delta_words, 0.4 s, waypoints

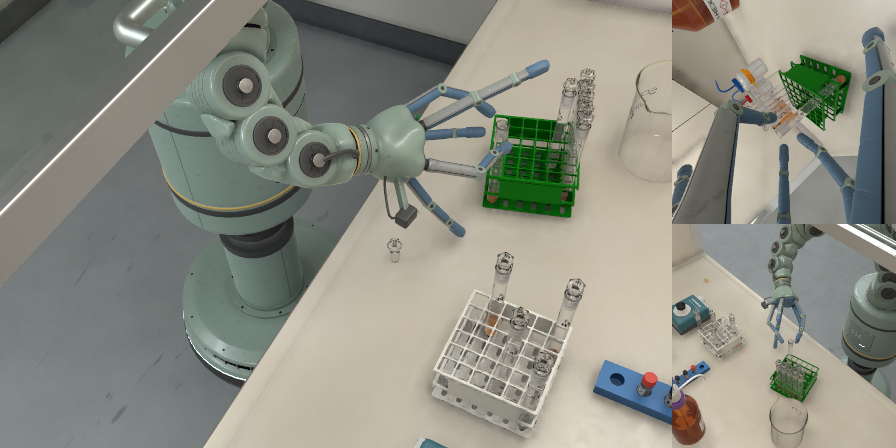R 154 743 728, 84 34 41, -44 -1 90, 42, tips 0 -27 191, 137 -45 166, 16 22 191, -16 22 192, -137 -45 167. Camera 894, -6 78 62, 100 7 0

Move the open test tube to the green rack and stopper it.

R left 57 up 35 near 28 tipaway 7 cw 2 tipleft 3 open 2t500499500i501500499m500501500r499501500l499499499
